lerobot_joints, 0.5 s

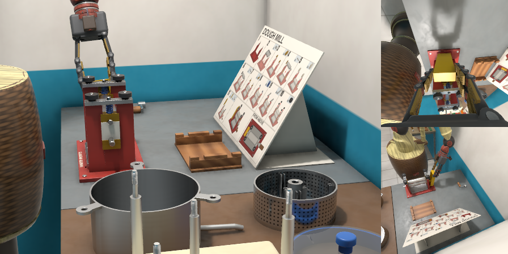R joints -39 1 45 109 -30 45 161, 357 139 156, 3 -44 -90, 99 -8 7, 57. Torso joints 262. Camera 127 -1412 523, 28 91 -30, 95 -30 -1
{"j1.pos": -39.3, "j2.pos": 1.0, "j3.pos": 45.0, "j4.pos": 108.8, "j5.pos": -30.5, "j6.pos": 45.3, "j7.pos": 160.6, "grip.pos": 43, "t1.pos": 262.1}

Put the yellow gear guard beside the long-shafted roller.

{"j1.pos": -28.9, "j2.pos": -2.1, "j3.pos": 43.8, "j4.pos": 112.7, "j5.pos": -22.6, "j6.pos": 36.9, "j7.pos": 144.8, "grip.pos": 36, "t1.pos": 262.1}
